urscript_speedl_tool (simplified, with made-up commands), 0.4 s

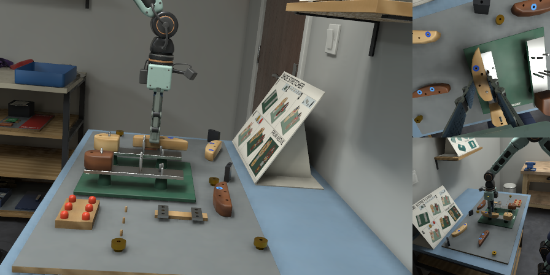R -103 320 1236, 0 100 -1, 8 -1 -100, 36. Base. Camera 1229, 3 25 97, 99 -10 0

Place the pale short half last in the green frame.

speedl(in_tool([0.000, 0.000, 0.022, 0.00, 0.00, 0.00]), a=5)
rq_move(210)
set_base([0.000, 0.000, 0.000])
